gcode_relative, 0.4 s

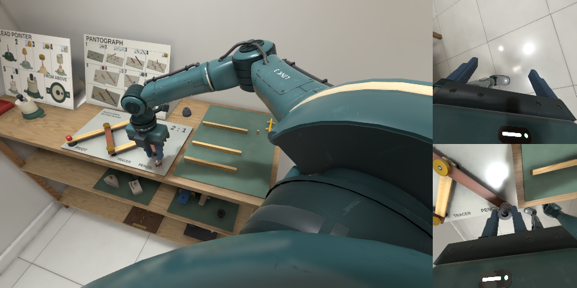R 520 -255 918, -1 0 -100, -90 -43 1, 28. L 200 254 547, -31 47 -82, 92 -6 -39, 110. Base. Head -48 46. Camera 82 -60 1425, 46 -52 -72, -75 -66 0

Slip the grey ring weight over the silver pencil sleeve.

T1 G91 G1 X-0.4 Y-0.1 Z-15.9 A0.0 B0.0 C0.0 S0.0
